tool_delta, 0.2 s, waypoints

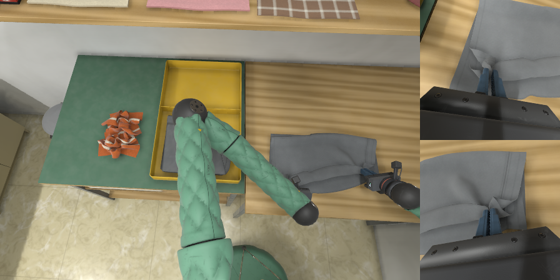R 654 1015 254, -9 79 61, 99 0 14, 3. L 320 1015 200, 4 79 61, 100 0 -7, 8. Base. Camera 1046, -1 93 37, 100 1 0

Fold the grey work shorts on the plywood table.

R503501503500500500497 L504500504500500500499 B497499500
